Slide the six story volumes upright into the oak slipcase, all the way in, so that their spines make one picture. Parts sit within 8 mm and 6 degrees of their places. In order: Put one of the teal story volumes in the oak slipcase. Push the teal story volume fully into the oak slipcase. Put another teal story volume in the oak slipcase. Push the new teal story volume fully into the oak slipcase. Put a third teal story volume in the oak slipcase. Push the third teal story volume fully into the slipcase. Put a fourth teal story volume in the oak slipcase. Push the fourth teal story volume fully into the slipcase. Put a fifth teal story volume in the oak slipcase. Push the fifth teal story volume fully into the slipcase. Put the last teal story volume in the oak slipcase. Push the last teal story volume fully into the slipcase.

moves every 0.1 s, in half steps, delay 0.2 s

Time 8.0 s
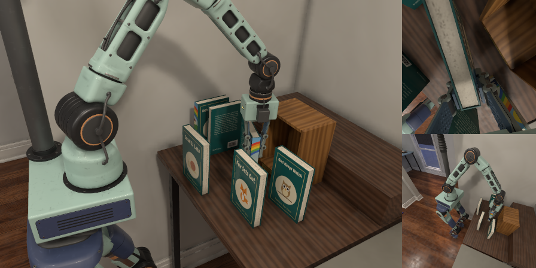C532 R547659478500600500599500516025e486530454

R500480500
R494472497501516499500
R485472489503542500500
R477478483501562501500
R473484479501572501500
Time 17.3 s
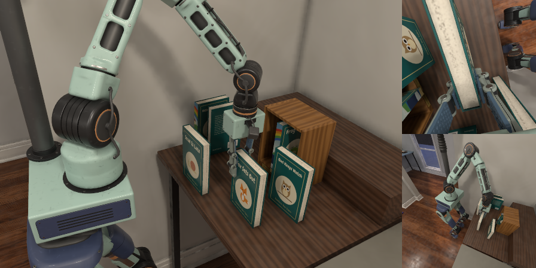C532 R534659456500600500411500455026e470528466

R500492500
R500478500
R490470507500490500500
R469474520499474499500
R461480528499460499500
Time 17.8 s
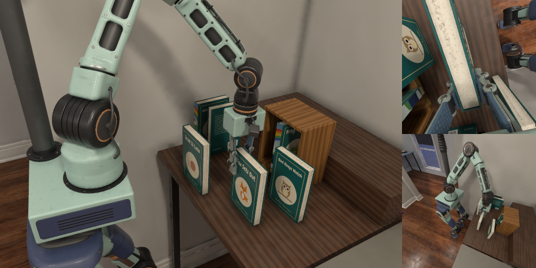C532 R534656457500600501411500454025e469528465

R469488531500450500500
R483494537499436501500
R491498546499420501500
R496496555500406500500
R502496558501398499500
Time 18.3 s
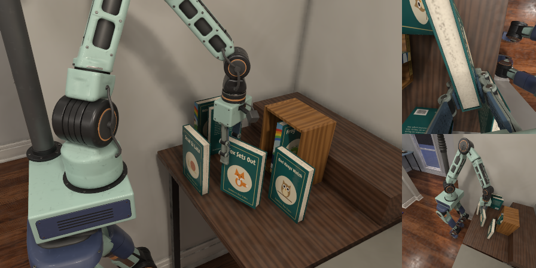C532 R526653465499600500442500419025e462522460

R509496557500400497500e510506505
R513496550499412499500e511510512
R517496542500430500500
R520498533501446499500
R517498522501462499500
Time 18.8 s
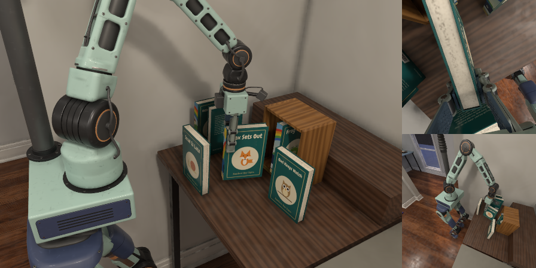C532 R528652480499600499525500403025e465523460

R512498513500478497500
R508498506500490497500
R504498502
R503498500501500499500
R500498500
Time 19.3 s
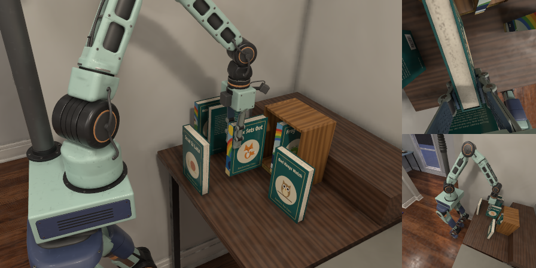C532 R532652484499600499549499413025e469525462

hold
R503496503
R511498506
R519498512
R526498517500500497500
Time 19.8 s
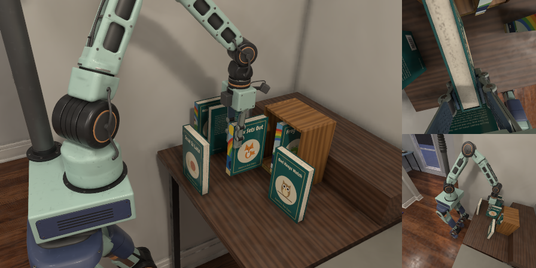C532 R532652485500600499549500413025e469525462

R532498520
R537498523
R544498527
R547498530
R545498532
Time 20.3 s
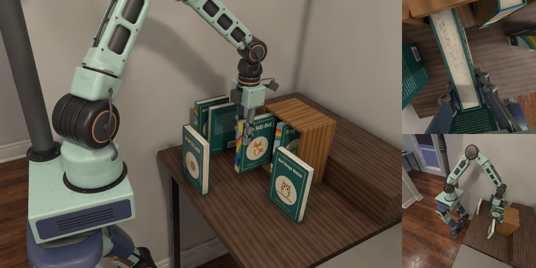C532 R541653490500600499549499413025e473529466

R542498534
R533498530503500497500
R522500521
R512498513
hold
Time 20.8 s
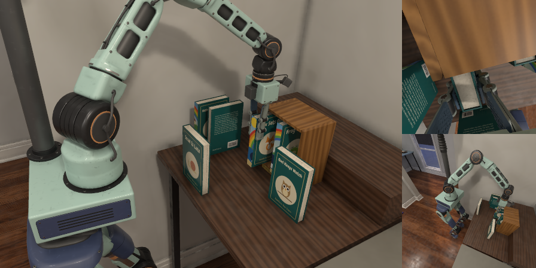C532 R551653498500600499549499413025e480537471

hold
hold
R498500504500498500513
hold
hold
R499502499
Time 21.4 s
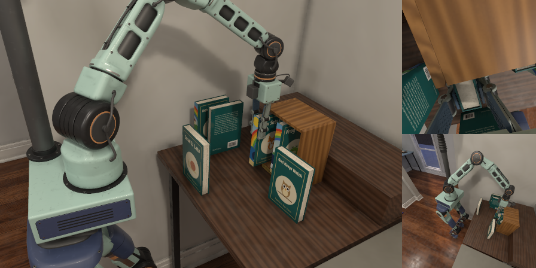C532 R553653499500600499549499413026e482538472

R493506493502500496500
R481516485508500490500e474476489
R467526476514500482500
R457534471515500475500
R466532466512500478500
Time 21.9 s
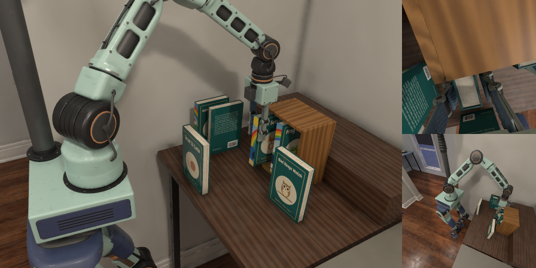C532 R551655498503600502549500413039e479536471

R493522460505500487500
R523512471502500496500
R537506496
R540502515
R540500523
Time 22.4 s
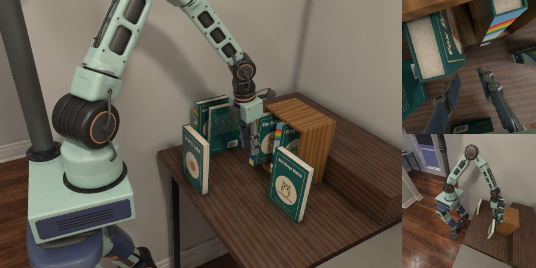C532 R548661489519598510549500413039e477530464

R539500522
R528500515
R514500509
hold
hold
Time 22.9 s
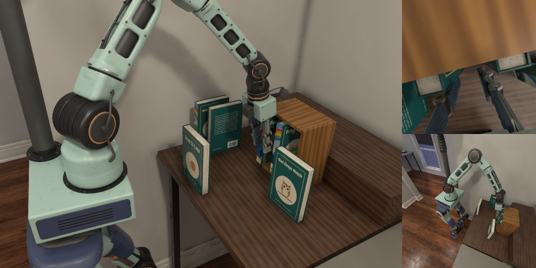C532 R556661494518598510549500413039e481534467

hold
R496496498500500500514
R490490495
R482482486499506501500
R474474475499518501500
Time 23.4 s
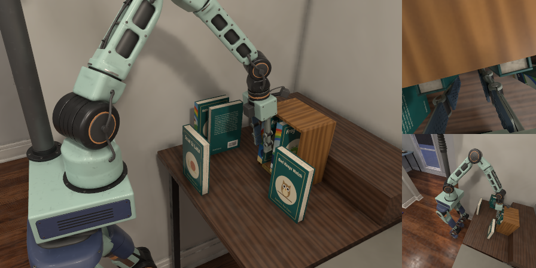C532 R556661494518598510549500413041e481534467

R465466456498538504500
R462460440497558508500
R475454434497570511500
R493450433499574511500e471492504
R517446433499578511500e493500507
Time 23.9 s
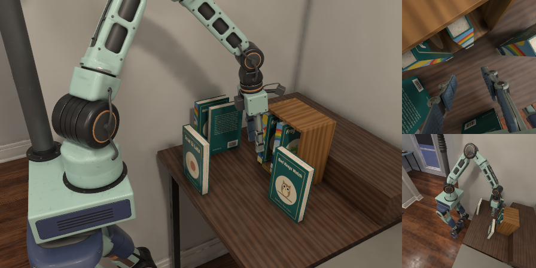C532 R548651482516599502512500401053e470527464

R537442437501578513500e514510509
R549448444502576511500e529518511
R549458453502572509500
R546468464504570507500
R544478471505568509500
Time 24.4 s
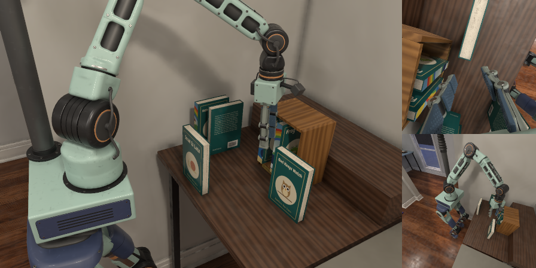C532 R555638467506600497450501413053e471528465

R532488482505554506500
R520496492503536503500
R509498498501518499500
hold
R499500499500500500500
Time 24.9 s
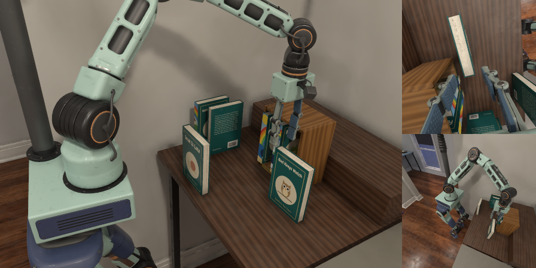C532 R563634461500600500415500447053e480534467

hold
hold
R500518500
R500540500
R500564500
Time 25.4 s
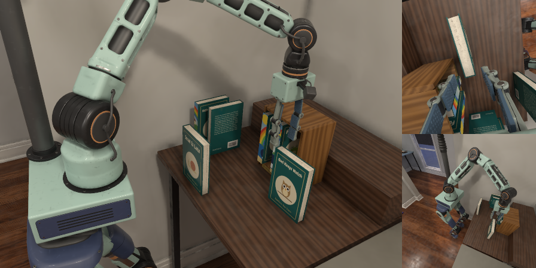C532 R564634461500600500415500448053e480534467

R500578500
R500582497e525532521
R501572499e522532518
R500554500
R500532500
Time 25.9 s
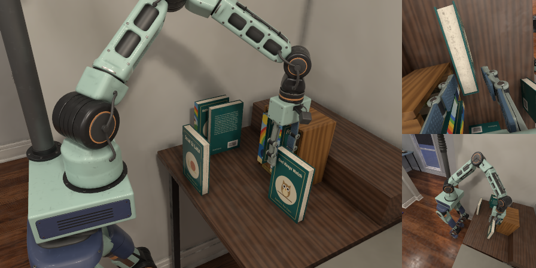C532 R564653461500600500415500448053e486540471

R500514500
hold
hold
R500498500500500500460
R500500500500500500460
R500500500500500500460
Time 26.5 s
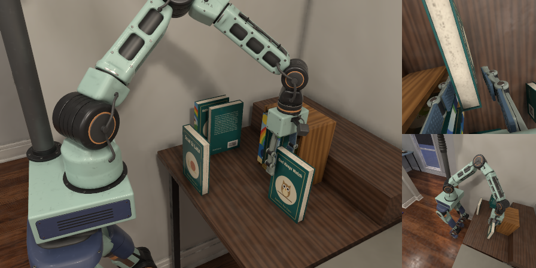C532 R564659461500600500415500448053e489544472

R500500500500500500460
hold
hold
R500496500
R499484501500498500500
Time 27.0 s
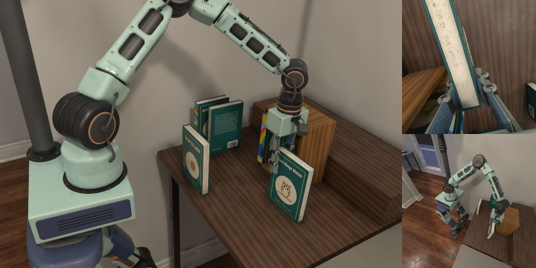C532 R564659461500600500415500448026e489544472

R494470503500494500500
R473470506499480499500
R449478512499460499500
R433488518499440499500
R427494524500424500500
